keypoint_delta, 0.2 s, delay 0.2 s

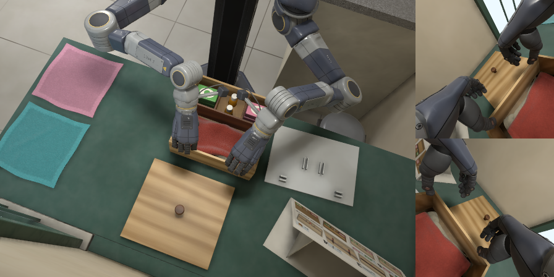R 11 969 362, 1 100 1, 1 1 -100, 18, tips 15 30 125, 21 63 126, 4 64 125, -12 64 122, -28 66 109. L 156 954 310, -1 100 -1, 64 2 77, 60, tips 15 -9 125, 21 -84 125, 4 -84 125, -13 -85 122, -27 -87 109. Base. Camera 1130, 6 93 36, 100 -7 0

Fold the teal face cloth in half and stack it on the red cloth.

R447504507499500509499500492t500496500i500504500m500504500r500504500l500504500 L446507507504500504498500497t500500500i500500500m500500500r500500500l500499500 B500500500
